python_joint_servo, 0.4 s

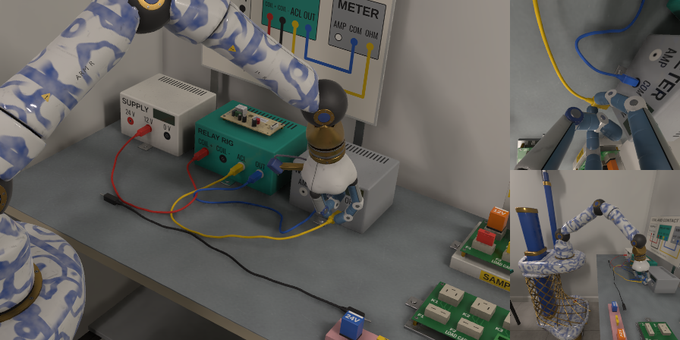R joints 8 51 -32 86 46 42 -52, 591 -266 63, 25 -4 -97, 96 -13 25, 17, tips 0 27 106, 12 1 142, -12 2 142. Torso joints 529. Base. Camera -469 -754 863, 72 45 -53, 55 -83 6
arm.servo_j([0.133, 0.888, -0.566, 1.495, 0.795, 0.741, -0.899])
arm.gripper.move(0.017)
arm.move_thumb(0.000, 0.027, 0.106)
arm.move_index(0.012, 0.001, 0.142)
arm.move_middle(-0.012, 0.002, 0.142)
torso.move(0.529)
base.move(0.000, 0.000, 0.000)

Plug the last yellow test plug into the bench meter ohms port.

arm.servo_j([0.176, 0.930, -0.524, 1.449, 0.826, 0.739, -1.002])
arm.gripper.move(0.003)
arm.move_index(-0.006, -0.001, 0.132)
arm.move_middle(0.007, 0.000, 0.132)
